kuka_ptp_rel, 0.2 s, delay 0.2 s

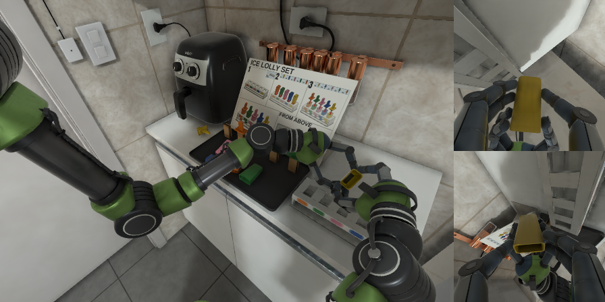R joints -6 -2 112 -127 29 -13, 609 -35 1083, 51 70 -50, -75 10 -65, 44, tips 0 -31 146, 12 29 147, -12 31 147. L joints -7 7 99 63 -35 153, 640 -6 1054, 38 -74 -56, 77 -9 64, 36, tips 0 26 145, 12 -26 147, -12 -28 146. Torso joints 698. Base. Camera 218 -169 1489, 36 66 -66, 83 -54 -9

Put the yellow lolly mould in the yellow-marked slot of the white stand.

R: GRIP(27.0)
R: SET_index({index_x 0.0, index_y -2.9, index_z -0.3})
R: SET_middle({middle_x 0.0, middle_y -1.8, middle_z -0.2})
L: PTP_REL {A1 0.08, A2 0.02, A3 0.18, A4 -0.17, A5 -0.16, A6 0.24}
L: GRIP(33.4)
L: SET_thumb({thumb_x 0.0, thumb_y 7.5, thumb_z 1.7})
L: SET_index({index_x 0.0, index_y -5.2, index_z 1.2})
L: SET_middle({middle_x 0.0, middle_y -4.0, middle_z 1.0})
